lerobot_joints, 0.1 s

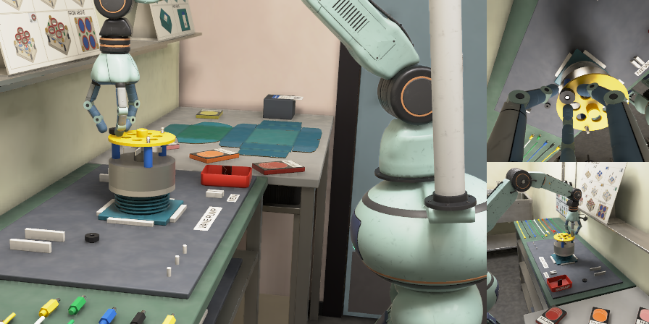R joints -14 32 73 -2 67 -171, 562 141 189, 1 0 -100, -100 -9 -1, 34, tips 0 -25 147, 22 12 146, -22 12 147. Torso joints 286. Base. Camera 67 1431 465, 17 -95 -24, -98 -18 3
{"j1.pos": -14.2, "j2.pos": 32.3, "j3.pos": 73.2, "j4.pos": -2.0, "j5.pos": 67.2, "j6.pos": -170.5, "grip.pos": 24, "thumb_x.pos": 0.0, "thumb_y.pos": -25.5, "thumb_z.pos": 146.7, "index_x.pos": 21.6, "index_y.pos": 12.3, "index_z.pos": 146.4, "middle_x.pos": -21.6, "middle_y.pos": 12.5, "middle_z.pos": 146.7, "t1.pos": 285.9, "forward.pos": 0.0, "left.pos": 0.0, "turn_left.pos": 0.0}

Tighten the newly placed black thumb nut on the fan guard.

{"j1.pos": -14.2, "j2.pos": 32.3, "j3.pos": 73.1, "j4.pos": -2.0, "j5.pos": 67.3, "j6.pos": -170.5, "grip.pos": 24, "thumb_x.pos": 0.0, "thumb_y.pos": -25.3, "thumb_z.pos": 146.6, "index_x.pos": 21.8, "index_y.pos": 12.4, "index_z.pos": 146.5, "middle_x.pos": -21.8, "middle_y.pos": 12.5, "middle_z.pos": 146.7, "t1.pos": 285.9, "forward.pos": -0.2, "left.pos": -0.2, "turn_left.pos": 0.0}
